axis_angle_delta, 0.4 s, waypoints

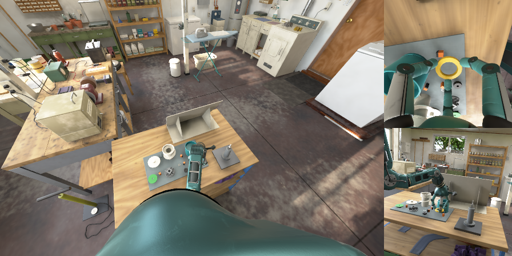R 452 -157 915, 1 0 -100, -86 51 0, 53, tips 0 -33 152, 32 18 152, -31 18 152. Base. Camera 103 -19 1713, 61 -16 -78, -26 -97 0

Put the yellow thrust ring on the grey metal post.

position: 2.7 -11.0 9.4; rotation: 0.02 -0.01 -1.00 12.3; gripper: 3.8; thumb: 0.0 0.4 -0.1; index: -0.5 -0.3 -0.1; middle: 0.4 -0.3 -0.1
base: 0.0 0.0 0.0
